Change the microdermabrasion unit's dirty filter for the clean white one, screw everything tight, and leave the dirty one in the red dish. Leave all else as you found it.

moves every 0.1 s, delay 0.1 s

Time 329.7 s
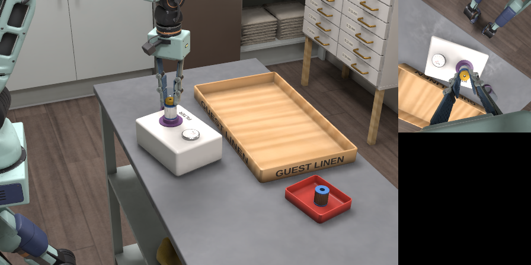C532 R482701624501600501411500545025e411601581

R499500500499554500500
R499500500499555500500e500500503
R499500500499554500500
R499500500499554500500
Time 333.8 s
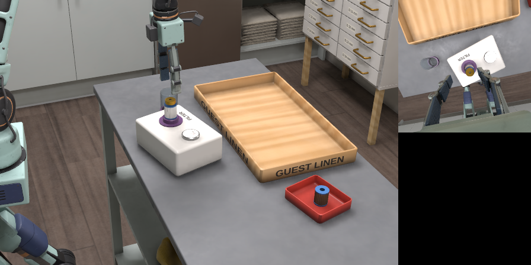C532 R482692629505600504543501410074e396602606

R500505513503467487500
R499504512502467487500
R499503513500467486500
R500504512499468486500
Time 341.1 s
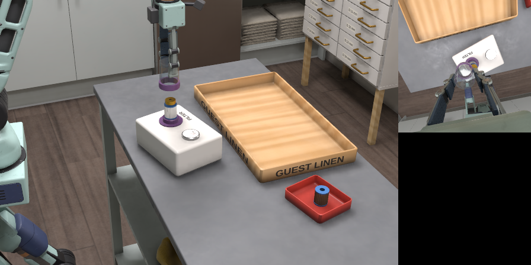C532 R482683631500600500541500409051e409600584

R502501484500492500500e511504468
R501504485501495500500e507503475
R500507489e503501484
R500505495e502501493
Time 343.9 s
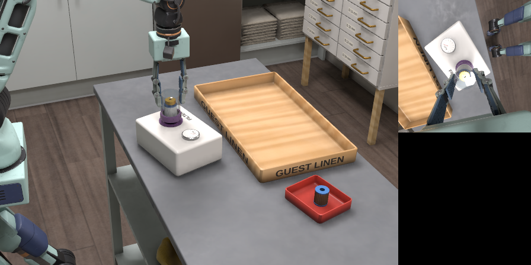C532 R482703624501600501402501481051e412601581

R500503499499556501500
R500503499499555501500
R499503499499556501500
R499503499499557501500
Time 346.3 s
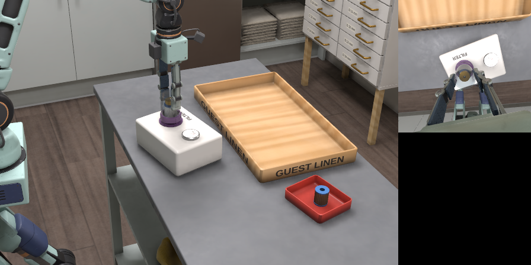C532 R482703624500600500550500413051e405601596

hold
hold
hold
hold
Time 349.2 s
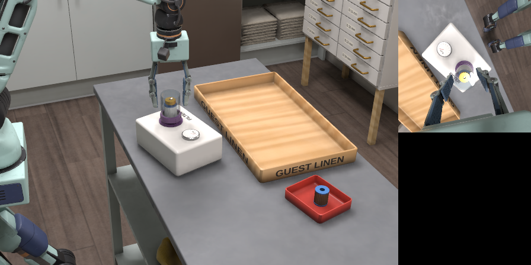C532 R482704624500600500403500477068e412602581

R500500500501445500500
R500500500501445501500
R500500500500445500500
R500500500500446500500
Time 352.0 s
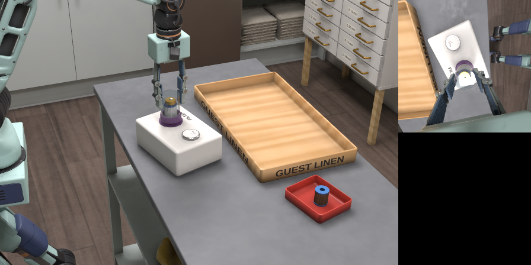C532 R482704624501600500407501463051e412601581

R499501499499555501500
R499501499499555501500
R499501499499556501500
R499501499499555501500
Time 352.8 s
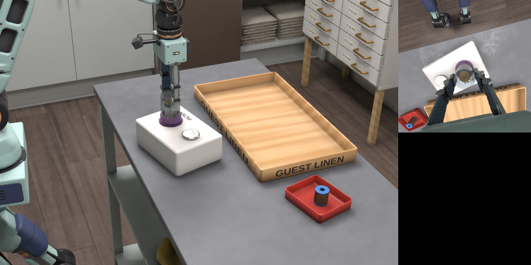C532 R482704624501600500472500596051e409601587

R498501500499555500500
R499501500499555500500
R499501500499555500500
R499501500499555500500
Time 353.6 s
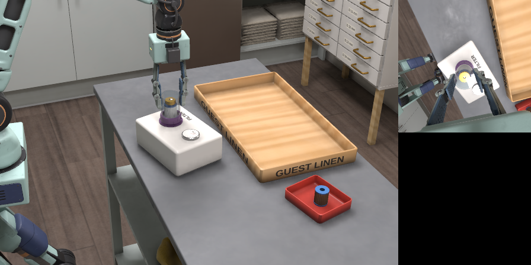C532 R482704624501600500600499507051e407601593

R500501500500555500500
R500501500500555500500
R500500501500556500500
R500500501500542500500
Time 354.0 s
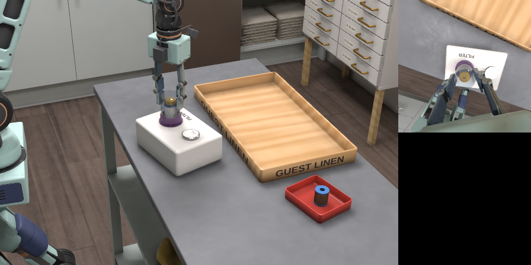C532 R482704624500600500579500438051e406601595

R500500500500520500500
hold
hold
R500500500500499500517
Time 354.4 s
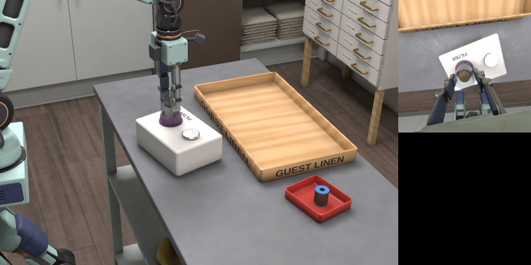C532 R482704624500600500549500413051e406601596

hold
hold
hold
R500500500500497500500
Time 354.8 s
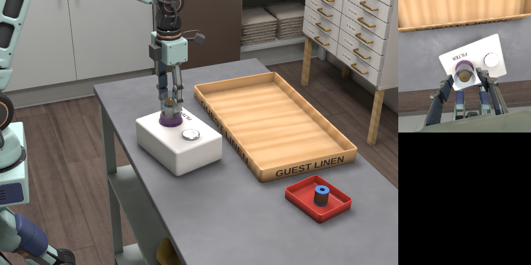C532 R482704624500600500550500413068e406601596

R500500500500477500500
R500500500500456500500
R500500500500448500500
R500500500500445500500
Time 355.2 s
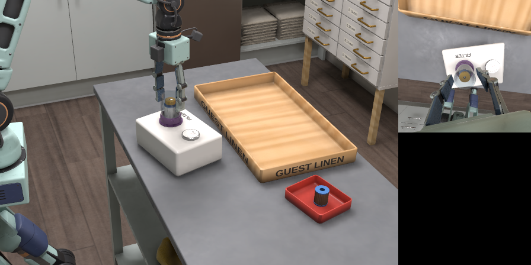C532 R482704624500600500582500443068e406601594

R500500500500445501500
R500500500500445501500
R500501500501445500500
R500500500501445500500
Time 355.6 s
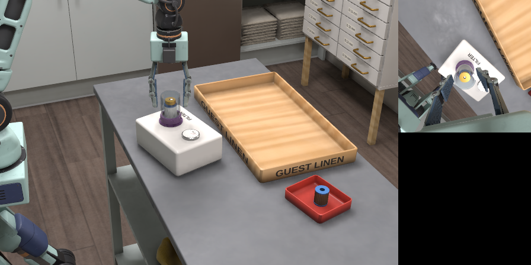C532 R482704624500600500597500524068e408601591

R500500500500446501500
R500500500500445501500
R500500500501445500500
R500500500501445500500
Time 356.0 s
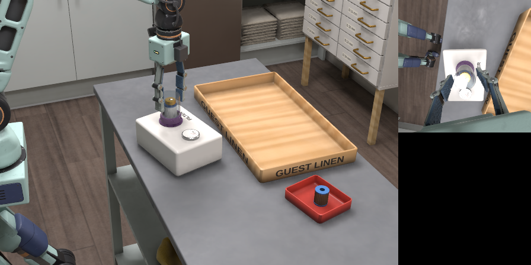C532 R482704624500600500557500583068e409601590

R500500500500445500500
R500500500500445500500
R500500500500445501500
R500500500500444501500
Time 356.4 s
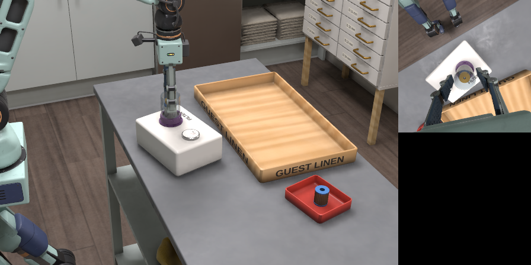C532 R482704624501600500477500597068e410601587

R500501500501446500500
R500500500501446500500
R500500500500445500500
R500500500500445500500
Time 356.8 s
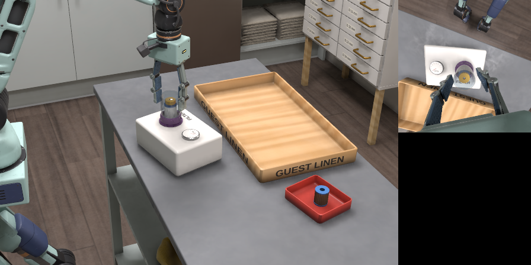C532 R482704624500600500408500538068e411601584

R500500500500445501500
R500500500500445500500
R500500500501445500500
R499500500501445501500
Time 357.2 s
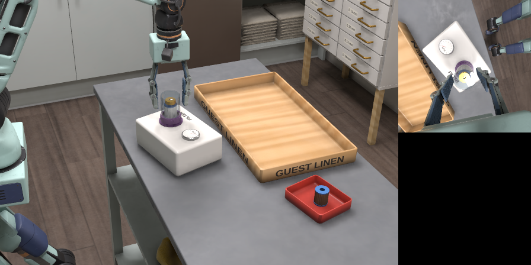C532 R482704624500600500410500457068e413602580

R500500500500445501500
R501500500500445500500e506503489
R500500500501446500500
R500500499501445500500
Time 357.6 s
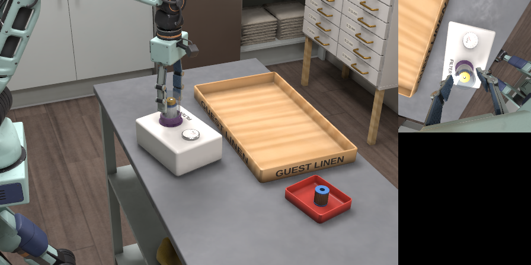C532 R482704624500600500462500407068e415603577

R500500500500446500500
R500500500500449500500
R500500500500468500500
hold
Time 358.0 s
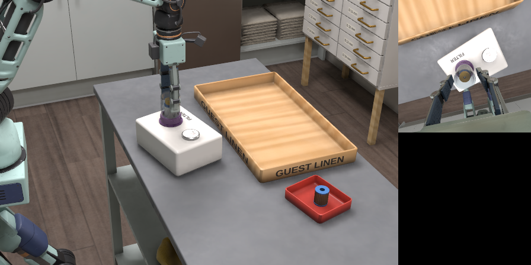C532 R482704624500600500542500409068e417604573

hold
hold
R500500500501500500460
R500500500501500500460
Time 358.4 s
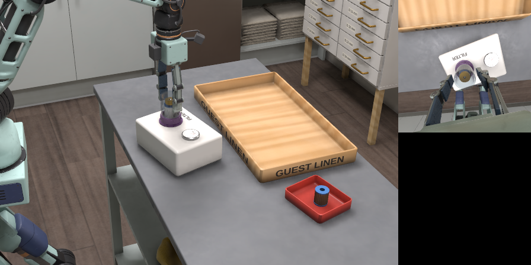C532 R482704624500600500550500413068e417604572

R500500500500500500460
R500500500500500500460
R500500501500500500490
R500500501500500500490
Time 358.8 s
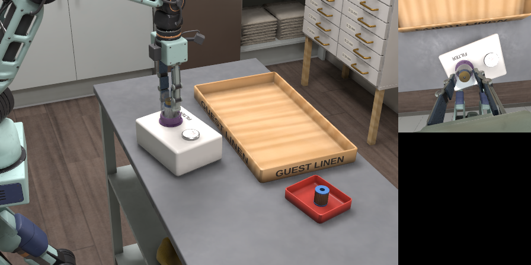C532 R482704624500600500550500413051e417604572

R500500501500504500490
R500500501500523500500
R500501501500543500500
R500501501499551500500
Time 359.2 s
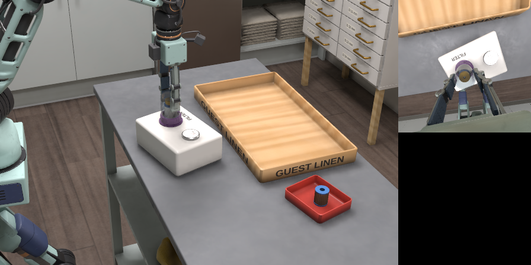C532 R482704624500600500536500407051e417604573

R500501500499555500500
R500501500499555500500
R500501500499555500500
R500501500499555500500
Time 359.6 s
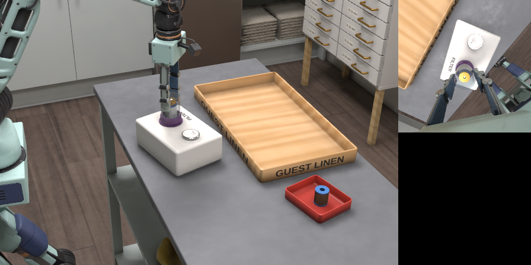C532 R482704624500600501457501410051e414602577

R500501500499554500500
R500501500499555500500
R500501499499556501500
R500501499499555501500
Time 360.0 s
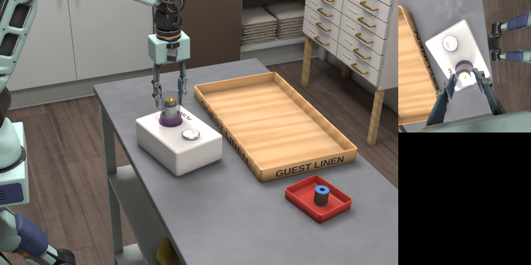C532 R482704624501600501404501471051e412601581

R500501499499555501500
R500501499499555501500
R499501499499555501500
R499501499499554501500
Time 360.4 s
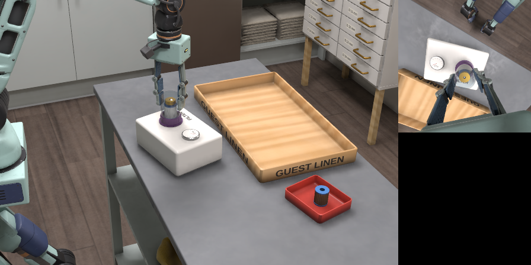C532 R482704624501600501415500552051e411601584

R499501499499556500500
R499500499499555500500
R499500499499555500500
R499500499499555500500
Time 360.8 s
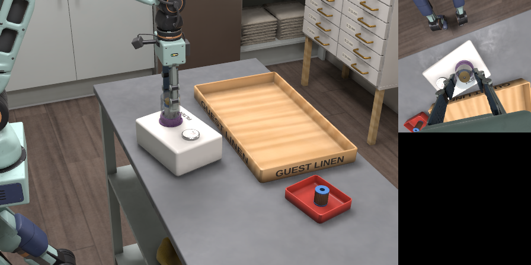C532 R483705624501600501481500598051e410601587

R499500500499555500500
R499500500499555500500
R499501500499556500500
R499501500499554501500
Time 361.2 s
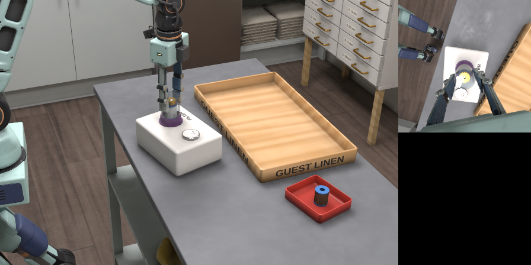C532 R483705624501600501561499579051e408601590

R499500500499554501500
R499500500499555501500
R499500500499555501500
R499500501499555501500
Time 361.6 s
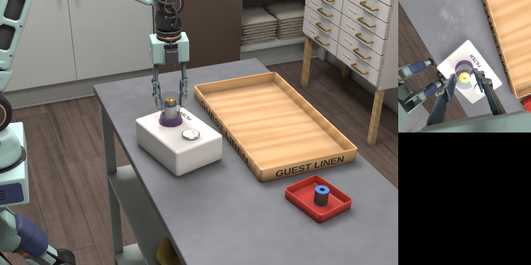C532 R482705623501600501600499508051e407601593

R499500501499553500500
R500500500500546500500
R500500500500538500500
R500500500500531500500
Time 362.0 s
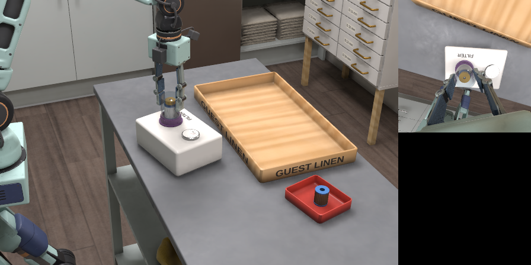C532 R482705623500600500576500436051e406601596

R500500500500528500500
R500501500500523500500e497502510
R500501500500519500500e492504523
R500500500499514500500e492504523
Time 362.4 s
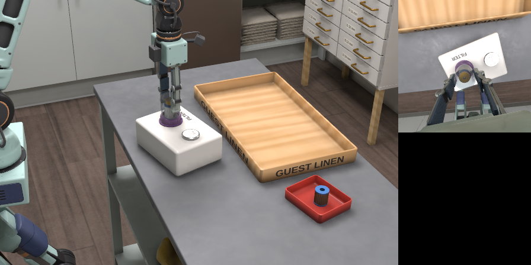C532 R482705624500600501546500411052e405601598

R500500501499508500500
R500500500
hold
R500500500500503500538
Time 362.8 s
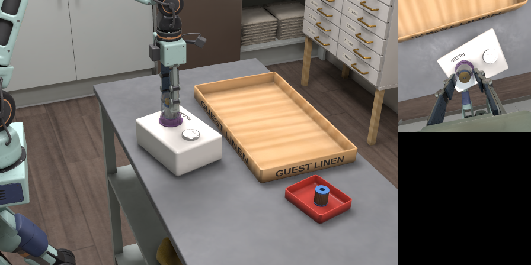C532 R482705624500600500537500407051e403603604

hold
hold
hold
hold
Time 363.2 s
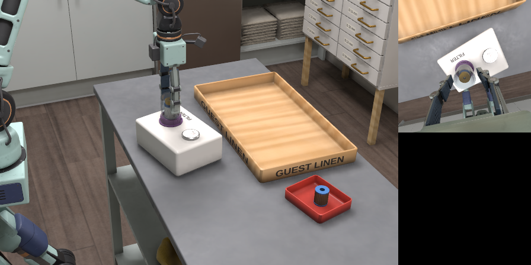C532 R482705624500600500535500406077e403603604

hold
hold
Re497502507
Re494504515
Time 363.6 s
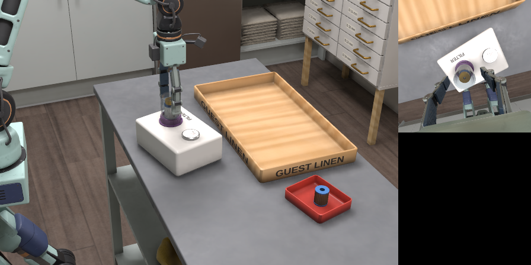C532 R482705624500600500534500406090e403603604

Re493506519
Re493507521
Re493508523
Re493510524
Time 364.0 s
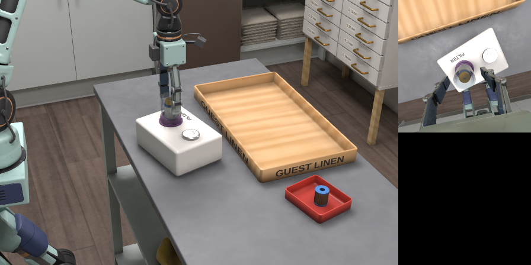C532 R482705624500600500534500406090e401605612

R500500500e493512525
R500499500e493514526
Re494516528
Re495519529
